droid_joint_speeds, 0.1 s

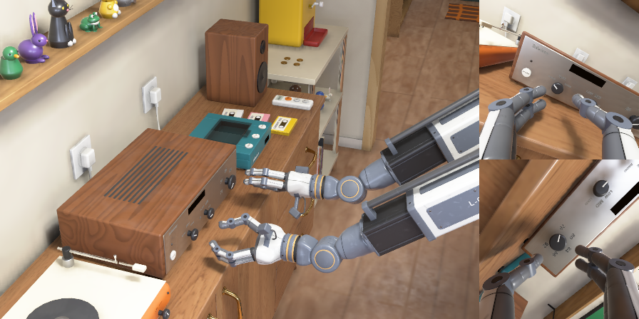R joints -24 57 100 44 35 -82, 694 7 815, 100 0 -10, 7 72 69, 49, tips 0 -34 146, 12 32 146, -12 32 146. L joints 9 54 87 -19 34 130, 697 232 802, 100 -2 -7, 1 -91 41, 39, tips 0 28 145, 12 -27 146, -12 -27 146. Torso joints 610. Camera 248 1376 1718, 29 -81 -50, -94 -33 0

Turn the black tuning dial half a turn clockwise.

[-0.04, -0.06, 0.027, -0.08, 0.19, 0.12, 0.61, 0.000, 0.000, 0.000, 0.000, 0.000, 0.000, 0.000, 0.000, 0.000, -0.04, -0.02, 0.004, 0.18, 0.04, -0.11, 0.69, 0.000, 0.000, 0.000, 0.000, 0.000, 0.000, 0.000, 0.000, 0.000, 0.000]
